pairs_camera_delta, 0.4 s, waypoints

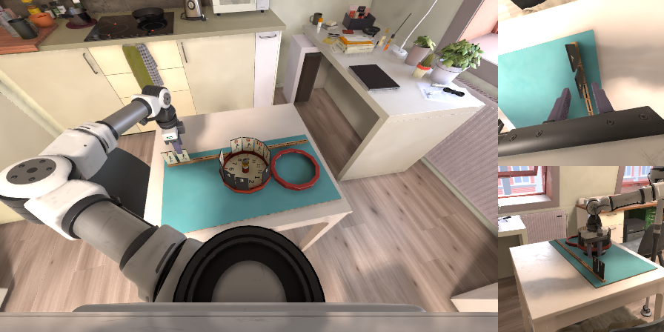R -282 -78 741, 0 59 81, -22 -79 58, 40. Base. Head 0 54. Camera 1421, 0 -59 -81

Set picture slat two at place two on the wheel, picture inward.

position x=+0 y=+14 z=+19 rotation rx=+0.1 ry=+0.0 rz=+0.3 | base forward=+0 left=+0 turn_left=+0.0
